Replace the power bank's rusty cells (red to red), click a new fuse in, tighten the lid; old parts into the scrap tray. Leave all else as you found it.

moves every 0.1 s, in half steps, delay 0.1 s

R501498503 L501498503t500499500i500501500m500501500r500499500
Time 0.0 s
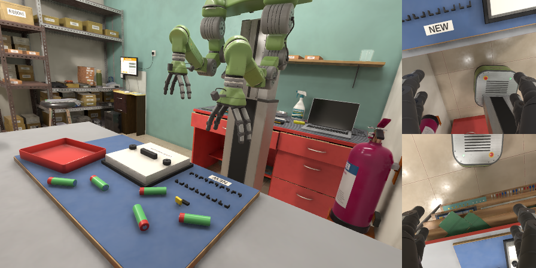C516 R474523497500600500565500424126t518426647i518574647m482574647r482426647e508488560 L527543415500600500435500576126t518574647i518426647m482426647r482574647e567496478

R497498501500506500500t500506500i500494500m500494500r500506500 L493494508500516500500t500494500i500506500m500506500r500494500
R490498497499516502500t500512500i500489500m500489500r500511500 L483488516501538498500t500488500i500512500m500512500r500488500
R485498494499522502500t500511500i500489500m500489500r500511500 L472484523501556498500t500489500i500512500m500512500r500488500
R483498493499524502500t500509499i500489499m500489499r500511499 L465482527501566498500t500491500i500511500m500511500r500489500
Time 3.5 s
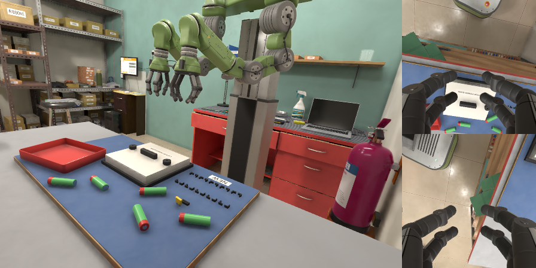C516 R453522486492600503464500407036t518474646i518526647m482526647r482474647e497489544 L487522444496600493589500455036t518526646i518475646m482475646r482525646e552492480

B506501504
B516504510
B526507516
R497502494 B536509522
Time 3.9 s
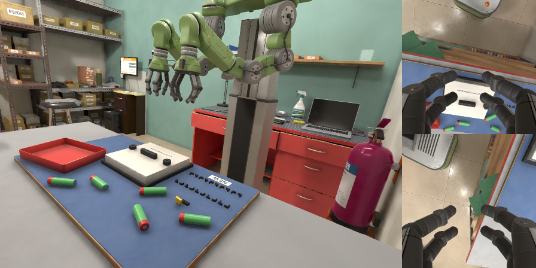C516 R453521483492600503465500406036t518474646i518526647m482526647r482474647e495489540 L487521442496600492590500456036t518526646i518475646m482475646r482525646e551492478

B543511527
B548512530
B550513532
B550513532
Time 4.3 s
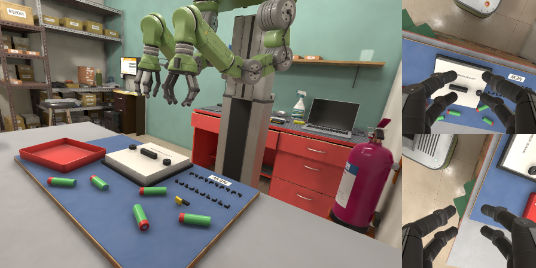C516 R447522459492600502473500404036t518474646i518526647m482526647r482474647e485489521 L484522421497600492593500463036t518526646i518475646m482475646r482525646e546492462

B548513530
B544511527
B537509524
B529507519
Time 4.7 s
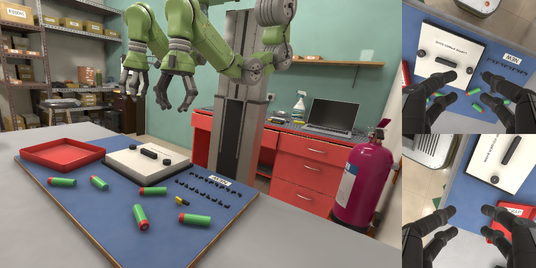C516 R443522431491600502482500402036t518474646i518526647m482526647r482474647e476489496 L483522396497600492596500471036t518526646i518475646m482475646r482525646e541492444

B520505512
B509502505
hold
hold
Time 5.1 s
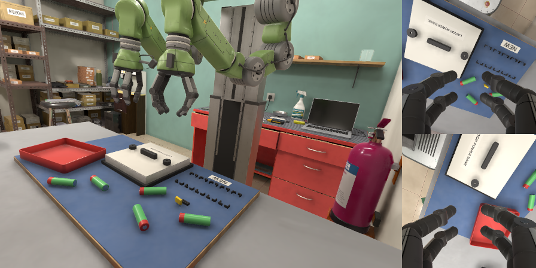C516 R442522418491600502486501401036t518474646i518526647m482526647r482474647e472489486 L484522385498600492597500475036t518526646i518475646m482475646r482525646e540492435

hold
hold
hold
hold
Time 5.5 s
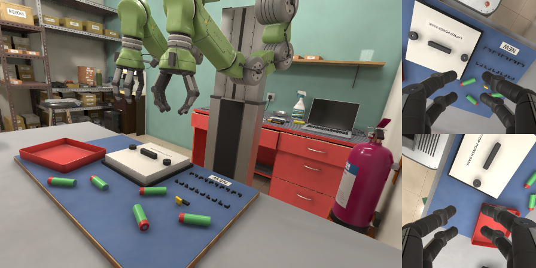C516 R442521420491600501485500401036t518474646i518526647m482526647r482474647e472489486 L484521387498600492597500475036t518526646i518475646m482475646r482525646e540492435

hold
hold
hold
hold
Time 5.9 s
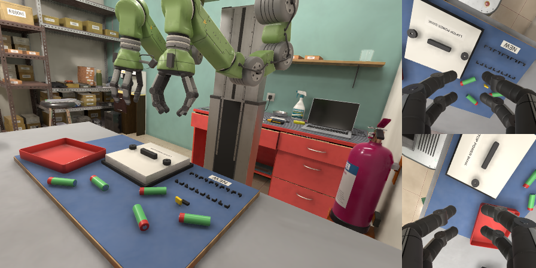C516 R442522419491600501485500401036t518474646i518526647m482526647r482474647e472489485 L484522386498600492597500475036t518526646i518475646m482475646r482525646e540492435

R500506500e499508497 L500506500e496508498
R500522500e499522497 L500522500e498522499
R500538500e498538499 L500538500e500538500
R502548501e500548500 L502548501e500548500
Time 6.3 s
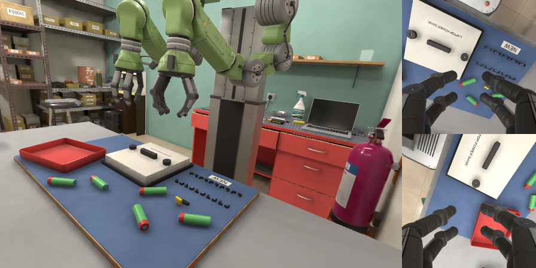C516 R442524419491600501485500401036t518474646i518526647m482526647r482474647e472491485 L484524386498600492597500475036t518526646i518475646m482475646r482525646e540494435

R501552503e500552500 L502552501e500552500
R501550503e498552499 L501550503e500552500
R501542503e499546497 L501542503e498546499
R502530501e499534497 L501530503e498536499
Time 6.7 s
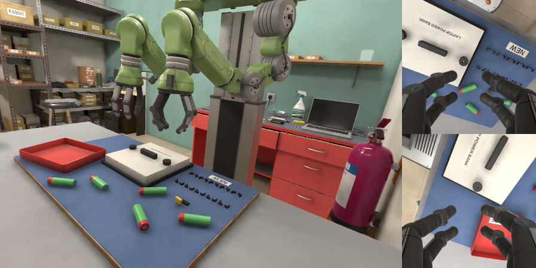C516 R442534419491600501486500401036t518474646i518526647m482526647r482474647e472502485 L484534386498600492597500475036t518526646i518475646m482475646r482525646e540505435

R502514501e499516497 L502514501e496518498
hold
R501498503
hold
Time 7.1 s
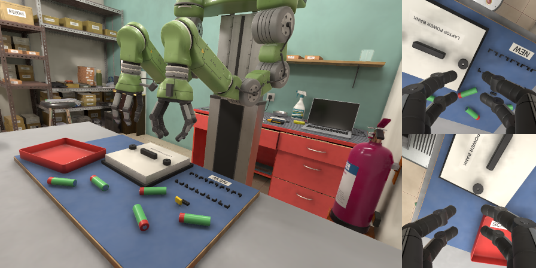C516 R442539419491600501485500401036t518474646i518526647m482526647r482474647e472506485 L484539386498600492597500475036t518526646i518475646m482475646r482525646e540510435

hold
R504528488e499498497 L490526497e495512497
R508554477500502500500e501496498 L481554492500502500500e493524496
R508562473e503496499 L480560491e493528496
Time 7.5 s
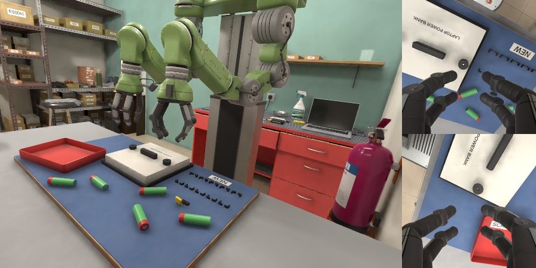C516 R442540419491600501485500401036t518474646i518526647m482526647r482474647e472506485 L484540386498600492597500475036t518526646i518475646m482475646r482525646e539511435

R506550476e501496498 L483550493497502501500e495524497
R505530487 L490530497
hold
hold
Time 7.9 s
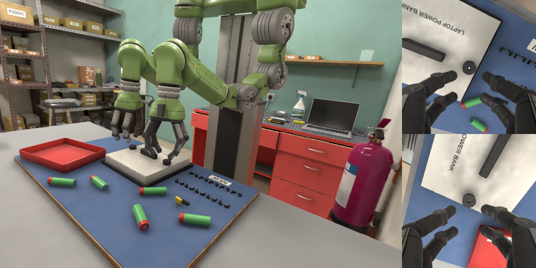C516 R443552414492600502485501401036t518474646i518526647m482526647r482474647e473505484 L480552384498600492597500474036t518526646i518475646m482475646r482525646e538515434

hold
R504506502 L501506503
R504514500 L502516501
R502520501 L502520501
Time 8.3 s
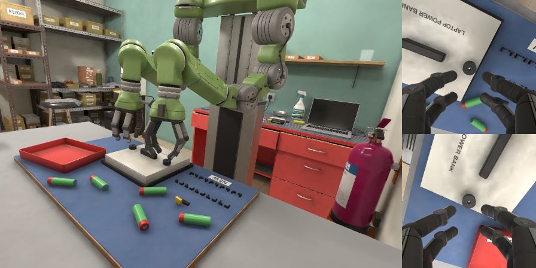C516 R444552414491600501485500401036t518474646i518526647m482526647r482474647e473506484 L480552384498600491597500474036t518526646i518475646m482475646r482525646e538516435

R502520501 L502520501
R501520503 L501520503
R501520503 L501520503
R501516503 L501514503
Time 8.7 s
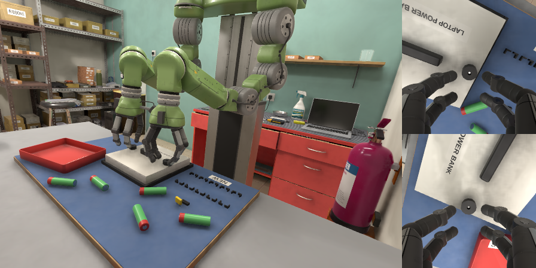C516 R444557414491600502485500401036t518474646i518526647m482526647r482474647e473508485 L480557384498600491597500474036t518526646i518475646m482475646r482525646e539518435

R502510501 L502510501
R502504501 L502504501
hold
hold
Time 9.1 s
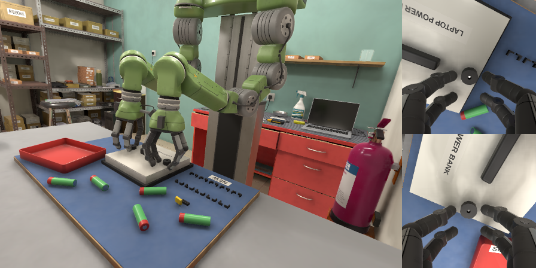C516 R444560413491600501485500401035t518474646i518525647m482526647r482474647e473509485 L480560384498600491597500474036t518526646i518475646m482475646r482525646e539519436

Rt500505500i500494500m500494500r500506500 Lt500495500i500505500m500505500r500495500
Rt500510500i500489500m500488500r500512500 Lt500489500i500511500m500511500r500489500
Rt500511500i500488500m500488500r500512500 Lt500488500i500511500m500512500r500488500
Rt500504499i500493498m500493498r500507498 Lt500496498i500506498m500506498r500494498
Rt500517493i500474488m500475488r500525488 Lt500483492i500524489m500524489r500476489
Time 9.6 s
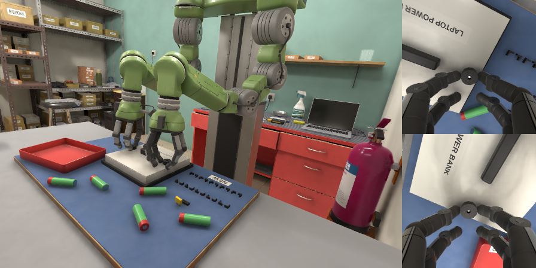C516 R444560413491600501485500401023t518481646i518520647m482519647r482481647e473509485 L480560384498600491597500474023t518519647i518480646m482481647r482519647e539519436

Rt500531482i500457471m500460472r500540472 Lt500470482i500542472m500539473r500461473
Rt500537475i500449460m500456463r500544463 L499500502500500500500t500462475i500550461m500544464r500456464
Rt500537475i500450460m500462468r500538468 L501498503m500537470r500463470
Rt500538475i500448459m500461468r500539468 Lt500462476i500550462m500537470r500463470
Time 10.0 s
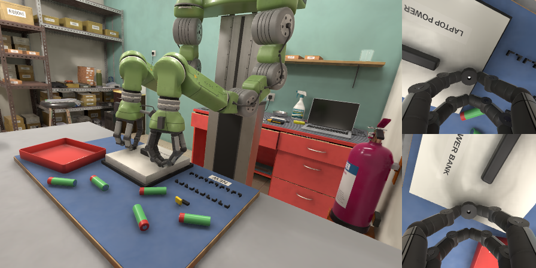C516 R444560414492600502484500401016t519484645i518516645m482505641r482495641e473510485 L480560384498600491597500474016t518516645i518484645m482495640r482505640e539519436

Rt500537476 Lt500463476i500550461
R500498500500492500500 L502498501500492500500
R499498497500478500500 L504498500500476500500
R500498496500460500500 L506498501500460500500
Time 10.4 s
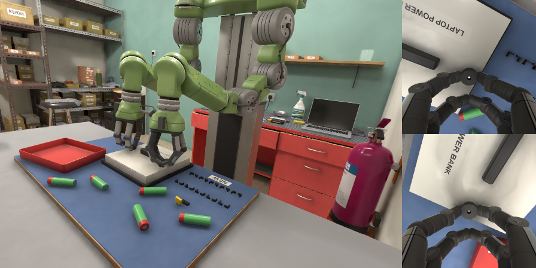C516 R444560414491600501487500401016t519485645i518516645m482504641r482496641e473510485 L480560384498600491597500476016t518516645i518484645m482496640r482504640e540519436

R501498494500444500500 L508498502500446500500
R504498493500438500500 L510498503500438500500
R504498493500436500500 L510498503500434500500
R505498496500448500500 L508498502500448500500
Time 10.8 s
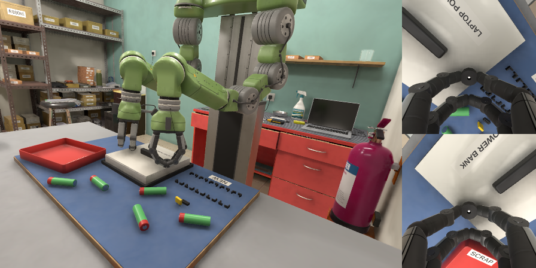C516 R444560412492600498529500404016t519485645i518516645m482504641r482496641e473509486 L482560384502600491598500519016t518516645i518484645m482496640r482504640e540517436

hold
R502498501500494500500 L502498501500494500500
hold
hold
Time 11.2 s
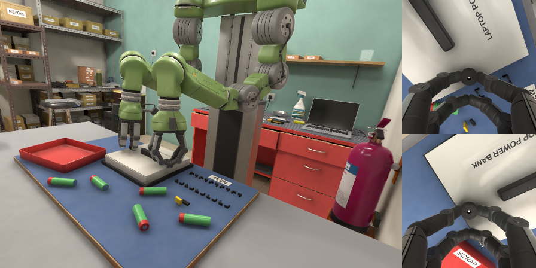C516 R444560411492600496545500411016t519485645i518516645m482504641r482496641e473508486 L483560384503600492593500536016t518516645i518484645m482496640r482504640e540515436

Rt500521490i500469484m500477486r500523486 Lt500479490i500530485m500521487r500479487
Rt500499500i500499500m500499500r500501500 Lt500501500i500501500m500501500r500499500
Ri500501500m500501500r500499500 Li500499500m500499500r500501500
Rt500499500i500501500 L501498503t500501500i500499500m500499500r500501500
Rt500499499i500501499m500501499r500499499 Lt500501499i500499499m500499499r500501499
Rt500498500i500502500m500501500r500499500 Lt500502500i500499500m500499500r500501500
Rt500493500i500506500m500511502r500489502 Lt500506500i500495500m500490502r500510502
Rt500493501i500507501m500514503r500486503 Lt500507501i500494501m500487504r500513504
Rt500495501i500508501m500514504r500486504 Lt500504501i500495501m500486504r500514504
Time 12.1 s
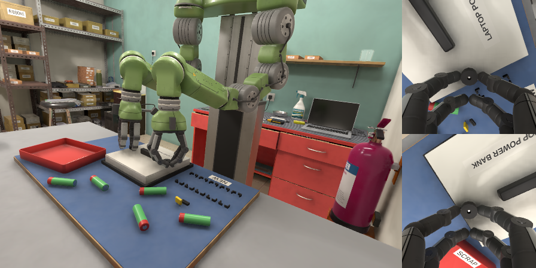C516 R444560411492600496545500411025t519480645i518520646m482509642r482491642e473508486 L482560384503600492593500536025t518521645i518480645m482491642r482509642e539515436

Rt500499501i500506501m500509503r500491503 Lm500490503r500510503
Ri500505501m500505502r500495502 Lm500494502r500506502
Rm500503501r500497501 Li500498501
R488500509500516500500m500502500r500498500 L491500488500516500500
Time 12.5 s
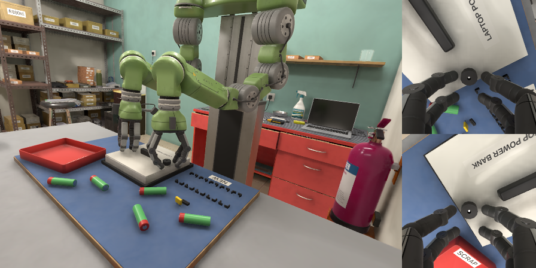C516 R444560411492600496545500411035t519475646i518527646m482523646r482477646e473508486 L482560384503600492593500536032t518525646i518476646m482477646r482523646e539515436

R464498524500546500500 L474498468500546500500m500499500r500501500
R464498528500552500500e493498510 L470496468500552500500i500497501
R490498522499528502500i500498500 L479496493499528502500e487506491
R517498511i500496500 L494498520t500499500i500499500e502508508
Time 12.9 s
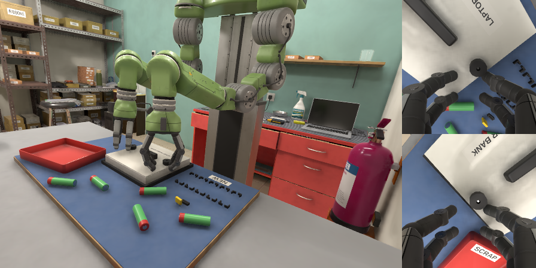C516 R439560415492600498522500402038t519475647i518529647m482525647r482475647e472509487 L478559379501600492599499511035t518526646i518475647m482476646r482524646e536515432

R529498502 L506498531i500501500e512508516
R532498504i500495499 L504498534e509504516
R530500516i500494499 L491500534e499502511
R530500500501500498500i500493499 L504500534t502494499e510504515
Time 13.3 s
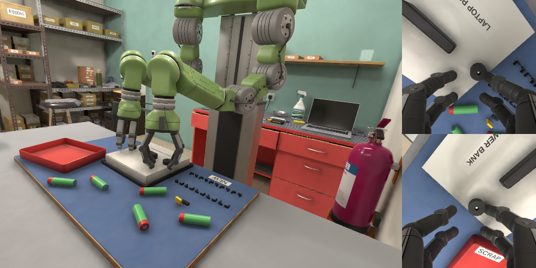C516 R443559415491600498519500402038t519475647i518530647m482525646r482475646e474509489 L478559383501600491600500508039t517529647i518475647m482475646r482525646e537516434

R533500456i500491498 L545498534t501491499e543512530
R523498440i500495499 L559498521
R501498464i500501500 L536500497t500499500
R483498493 L507500479t500502500
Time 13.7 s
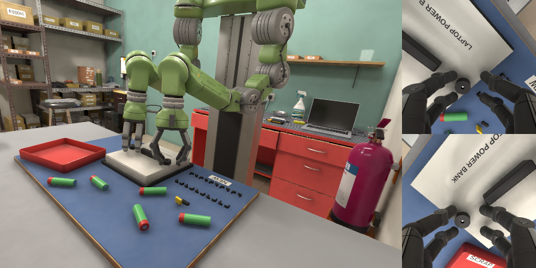C516 R449559409492600499518500402031t519475647i518523646m482525646r482475646e474508484 L484559389500600491600501508032t519523647i518475647m482475646r482525646e544518439

R473498508 L494500474
R469500504t499500500 L497498471
R468500487 L512500470i500505499
R470498500 L498502470i500507498
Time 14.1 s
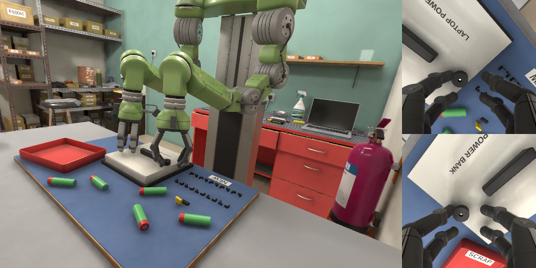C516 R445559409492600499518500402036t519472647i518525646m482525646r482475646e473508482 L484559385500600492600501508039t519525647i518470648m482475646r482525646e542518437

R467498544t499506499 L456502467i500510498
R478498561 L441498482i500509498
R501498539t500501500 L468496508i500502500
R521498511 L497496526i500499500
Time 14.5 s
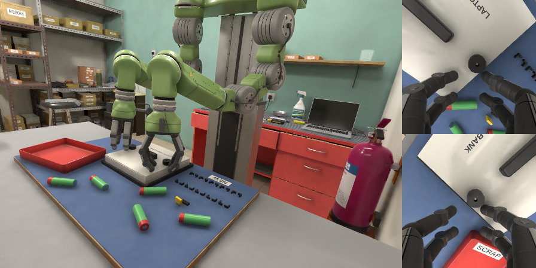C516 R439560413492600498519500402034t518475647i518525646m482525646r482475646e472509487 L479560379501600492600500509033t519525647i518476646m482475646r482525646e535516431

R530498498 L511498531i500497501
R534500500 L505498532
R531500514i500495499 L491500534t501496499
R530500500i500494499 L504500534t501494499
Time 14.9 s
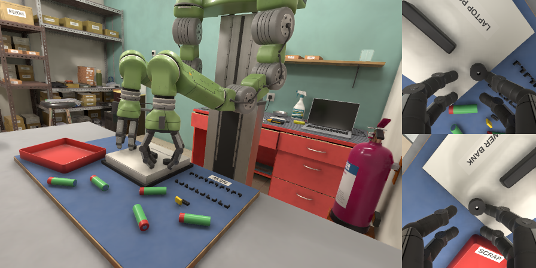C516 R442559415491600498518500402038t518475647i518529647m482525646r482475646e474509489 L478559382501600491600500508037t518529647i518476646m482475646r482525646e537516434

R534500457i500492499 L545498535t500492498
R522500442i500495499 L559498521
R501498464i500499500 L537500495t499500500
R483498493i500501500 L508500477t500502501
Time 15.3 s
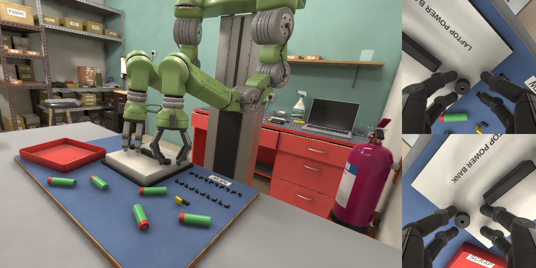C516 R449559409491600499519500402032t518475647i518523646m482525646r482475646e474509484 L485559390500600491600501508032t518523646i518475647m482475646r482525646e544518440

R474498506i500502500e492494502 L491500475
R470498502t499500500e490492497 L497498471e483500482
R468500487e488492484 L512500470i500505499e494504486
R470500502t499504499 L496500469i500507499e487500482
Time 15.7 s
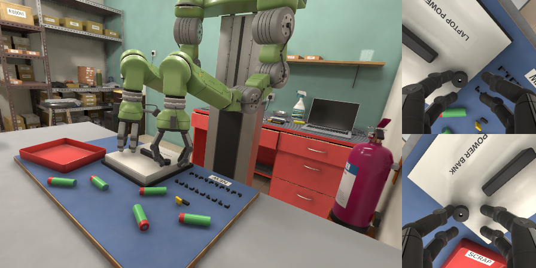C516 R445559409492600499518500402037t519472647i518525646m482525646r482475646e473508482 L485559385500600492600501508040t518525647i518469648m482475646r482525646e542517437

R466498545 L455500466i500510498e456488467
R478498561t500504499 L441498482i500508498e453486470
R502496538t500501500 L468496508i500502500e479494493
R519496510t500499500 L497496526i500499500e503502511
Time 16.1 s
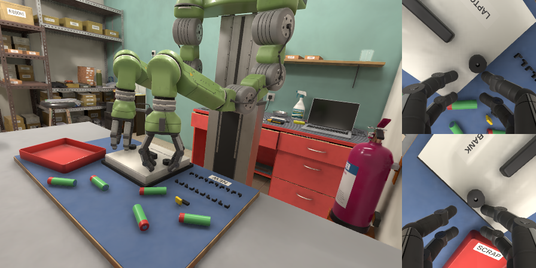C516 R439560415492600498519500402033t518475646i518525646m482525646r482475646e472508487 L478559378501600492600500509032t518525647i518477646m482475646r482525646e535516431

R529498497t500499500 L509498530i500498501e514506517
R533500502 L504500531t501497499e509506514
R533500515i500495499 L491500534
R526500519i500494499 L487498532t501493498i500499500
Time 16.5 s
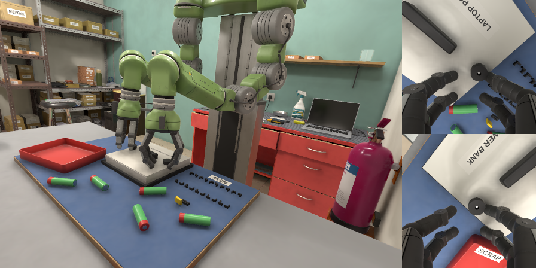C516 R443559415491600498519500402038t518475646i518529647m482525646r482475646e474508489 L478559383501600491600500508038t518530648i518476647m482475646r482525646e537516434

R521502507i500492499 L496498529t501491498
R506500489i500492499 L510498510t501491498
R484500471i500497500 L527500480t500496499
R476498469i500501500 L528500470t500501500
